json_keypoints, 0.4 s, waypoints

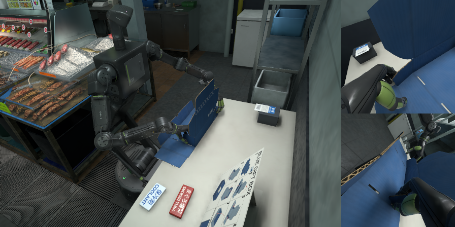R 468 -98 19, 43 1 -90, 14 99 8, 0, tips 13 35 125, 21 49 124, 4 52 124, -13 49 122, -27 50 109. L 507 223 37, -8 -35 -93, -98 21 1, 51, tips 15 -14 124, 21 -80 125, 4 -80 126, -13 -81 122, -27 -82 110. Base. Camera 849 -871 870, -42 68 -60, 88 48 -7
{"right": {"points": [415.8, -99.1, 127.1, 466.5, -107.5, 18.2, 469.3, -87.7, 19.8], "thumb": [13.5, 35.1, 125.2], "index": [20.7, 48.6, 124.4], "middle": [4.3, 51.6, 124.2], "ring": [-13.1, 49.0, 121.7], "little": [-27.5, 49.6, 109.4]}, "left": {"points": [516.7, 264.6, 149.1, 472.3, 230.0, 37.3, 541.9, 215.2, 36.8], "thumb": [14.9, -13.9, 124.5], "index": [20.8, -79.7, 125.2], "middle": [4.0, -80.4, 125.8], "ring": [-12.8, -80.9, 121.5], "little": [-27.3, -82.1, 109.6]}, "base": [0.0, 0.0, 0.000]}

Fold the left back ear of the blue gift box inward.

{"right": {"points": [416.7, -100.0, 114.2, 465.8, -109.7, 4.6, 468.7, -89.9, 6.0], "thumb": [15.3, 45.0, 122.8], "index": [20.9, 47.8, 124.2], "middle": [4.3, 51.7, 124.2], "ring": [-12.2, 48.0, 120.9], "little": [-27.7, 49.6, 109.4]}, "left": {"points": [451.0, 209.3, 151.7, 411.7, 187.0, 35.1, 481.6, 177.4, 34.7], "thumb": [14.9, -14.1, 123.7], "index": [20.8, -79.3, 125.2], "middle": [4.1, -80.3, 125.8], "ring": [-12.8, -80.7, 121.5]}}
